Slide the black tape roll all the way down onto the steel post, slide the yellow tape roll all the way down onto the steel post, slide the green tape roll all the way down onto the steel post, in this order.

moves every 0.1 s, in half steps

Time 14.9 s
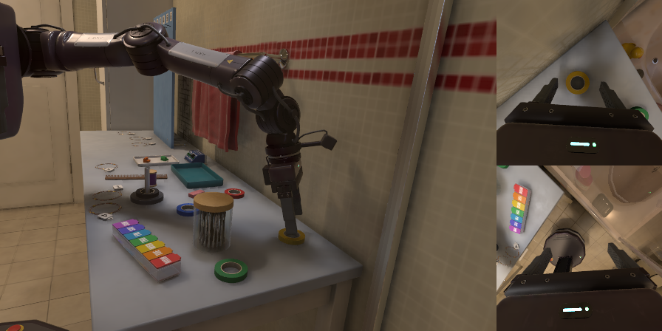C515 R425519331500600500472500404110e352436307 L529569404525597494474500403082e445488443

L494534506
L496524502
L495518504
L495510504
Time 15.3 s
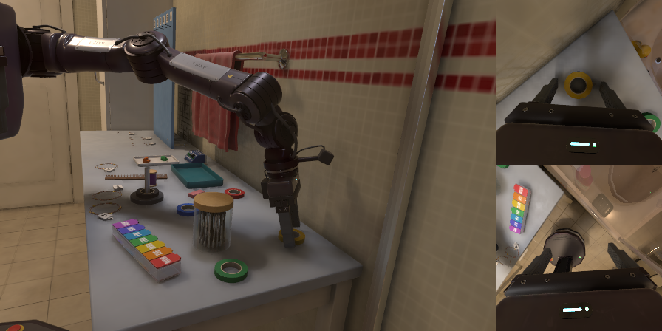C515 R425519331500600500472500404110e352436307 L529576405525597494474500403082e445492443

hold
hold
L496498502500502500463
hold
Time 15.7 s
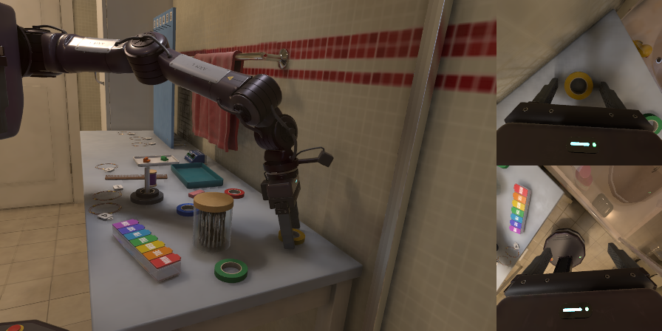C515 R425519331500600500472500404110e352436307 L529576405525597494473500404082e445493442

hold
hold
hold
hold
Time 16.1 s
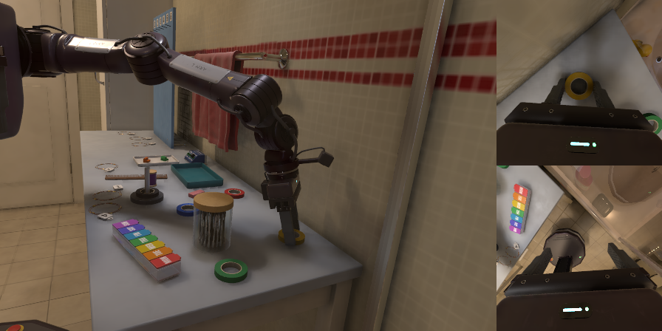C515 R425519331500600500472500404110e352436307 L529576405525597493473500404054e445493442

hold
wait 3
L492498504
L491498506
hold
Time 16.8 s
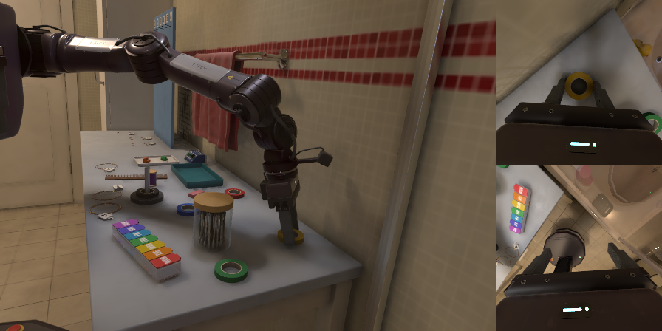C515 R425519331500600500472500404110e352436307 L529576405525597494473501404053e445492444

hold
L496498502
hold
L495484504
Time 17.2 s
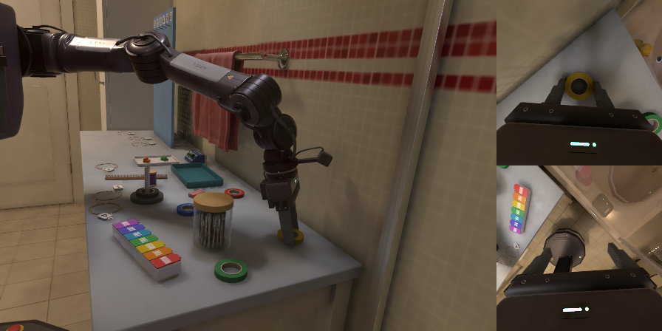C515 R425519331500600500472500404110e352436307 L529576405525597494473500404053e445492444

L495462504
L482440509499504502500
L460424516499510502500e503432564
L438430531500514500500e500434597
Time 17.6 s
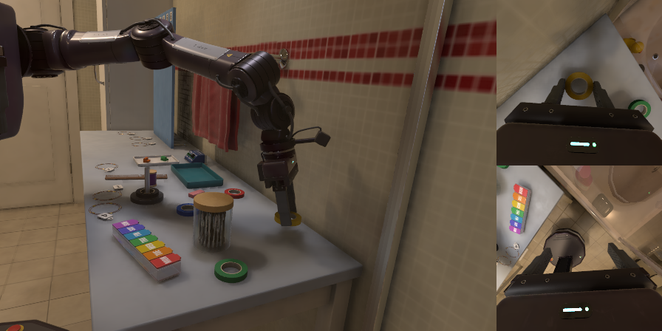C515 R425519331500600500472500404110e352436307 L525564407525597492470500405053e446482453

L418450539500516500500e493458614
L406470543499516502500e486474614
L402484545499514502500e479480604
L399492546499514502500
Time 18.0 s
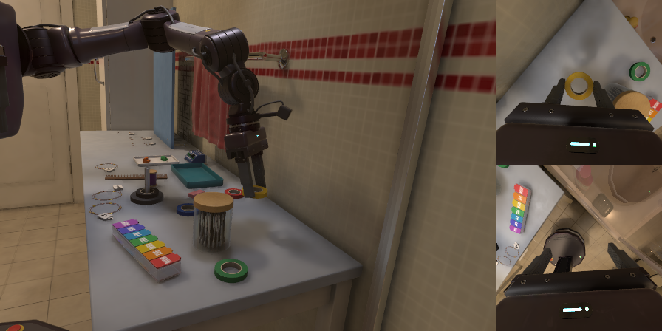C515 R425519331500600500472500404110e353436307 L506557416524596489459500409053e442473479

L398492545501514503500
L398492545502514501500
L399492546502516501500e460494574
L399492546501516503500e455492571
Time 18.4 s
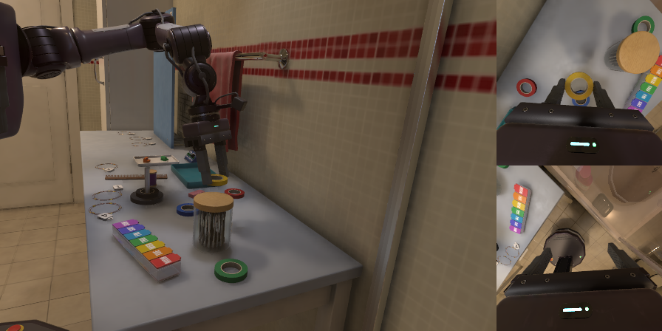C515 R425519331500600500472500404110e353436307 L484555425523596487449500414053e434472498

L399492546501514503500e453504570
L399494546501514503500e450510567
L401494544499514502500
L401494544500514500500
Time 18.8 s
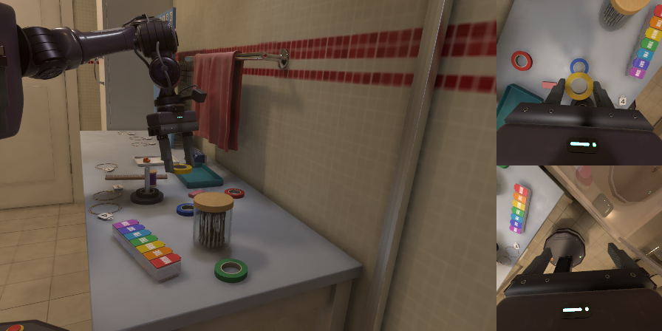C515 R425519331500600500472500404110e353436307 L465553434521596484441500420053e422475514

L403492543502514501500
L418494536501512503500
L439496526501510503500
L464498514
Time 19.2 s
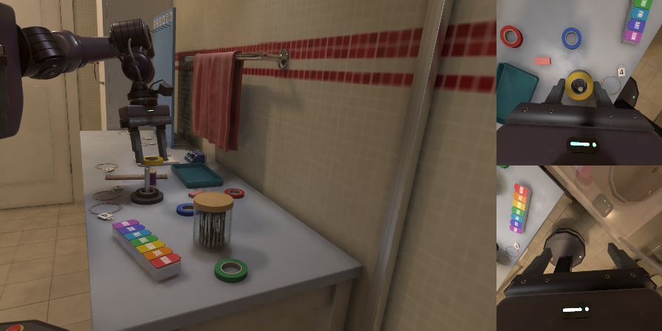C515 R425519331500600500472500404110e353436307 L445552443519596482432500426053e410482525

L484500506502502501500
hold
hold
L498498499
